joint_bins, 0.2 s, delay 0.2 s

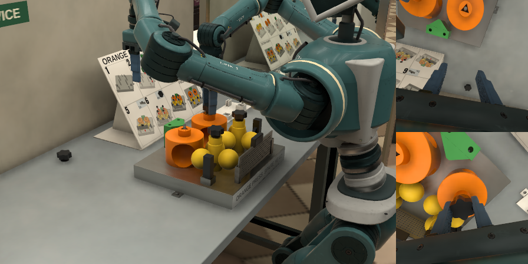R joints 120 3 -107 96 -60 74 33, 370 61 150, 0 0 -100, 78 -63 0, 35. L joints 117 40 -93 85 -70 105 -130, 483 215 270, 0 0 -100, -4 100 0, 54. Torso joints 364. Base. Camera -269 1196 644, 47 -79 -40, -86 -52 1

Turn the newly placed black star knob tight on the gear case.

139 124 117 128 141 119 204 0 128 128 128 128 128 128 128 125 128 128 128 128
